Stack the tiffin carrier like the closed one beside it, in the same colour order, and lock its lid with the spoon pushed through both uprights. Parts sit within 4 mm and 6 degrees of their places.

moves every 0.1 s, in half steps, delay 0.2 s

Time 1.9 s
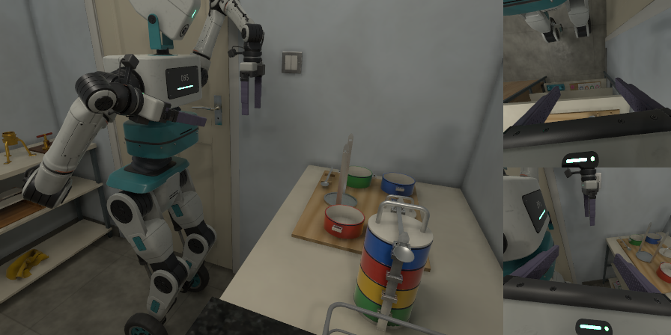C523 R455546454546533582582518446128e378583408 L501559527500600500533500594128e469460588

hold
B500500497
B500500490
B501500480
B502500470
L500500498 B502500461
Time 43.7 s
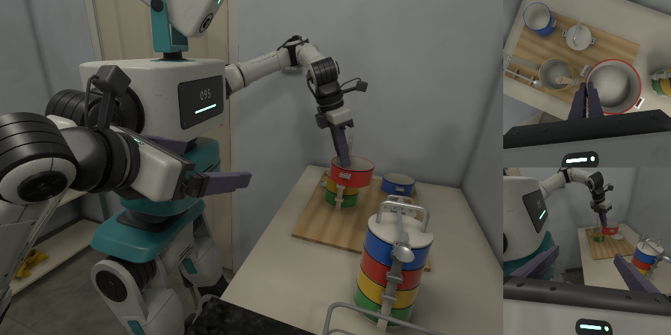C523 R486546363547533582582518446128e409583318 L569574444534594505513500401005e537502516

L510436561500492500500e470492548
L514460584500490500500
L518482596500488500500
L518496600500488498500
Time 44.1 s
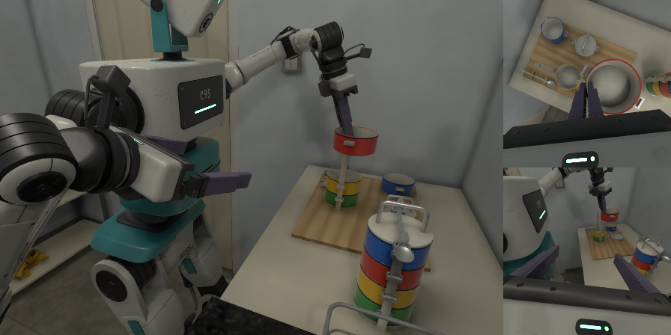C523 R486546363547533582582518446128e409583318 L571557454533594506517500402005e531501525

L516500598500490498500
L516502588500490500500
L512504573502492500500
L510510550502494500500
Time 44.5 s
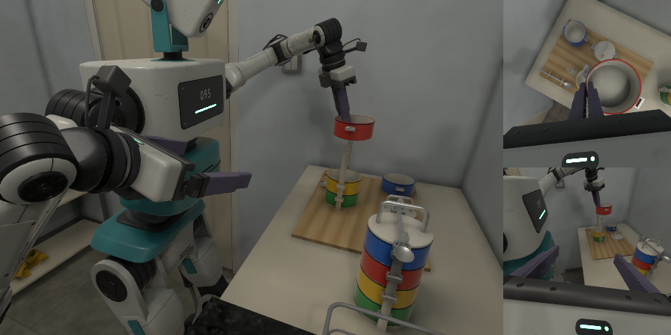C523 R486546363547533582582518446128e409583318 L575556476533594508525500403005e523509539

L504516525
L501516508
L500508502
hold
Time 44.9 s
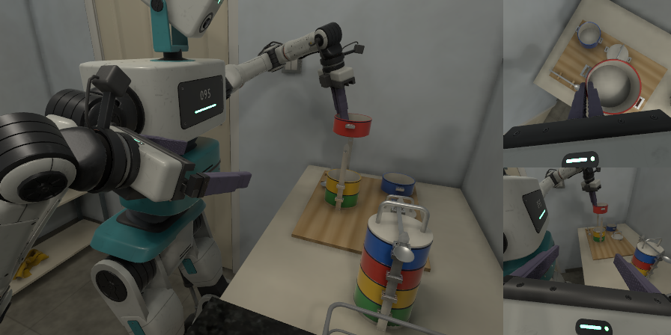C523 R486547363547533582582518446128e409583318 L577559485532594510529501404005e521512543

hold
L500512498498500500500
L500524498e492504509
L500532500498502498500
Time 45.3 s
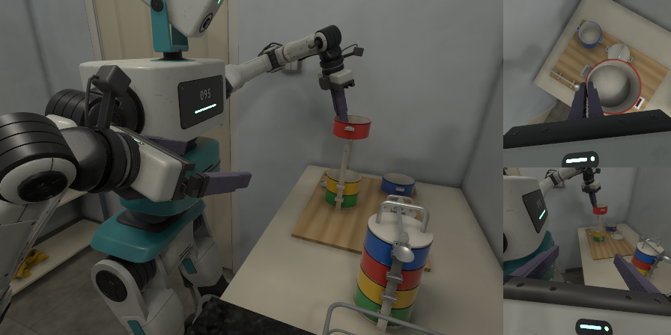C523 R486547363547533582582518446128e409583318 L577560485532594510529500404005e521513543

L498534500
L498534500
L500528498
L500522498
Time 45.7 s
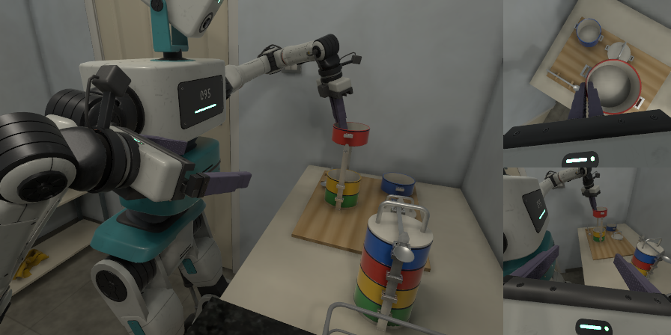C523 R486546363547533582582518446128e409583318 L577567485533594509528500404005e520515545

L500516500
hold
L498502500
hold
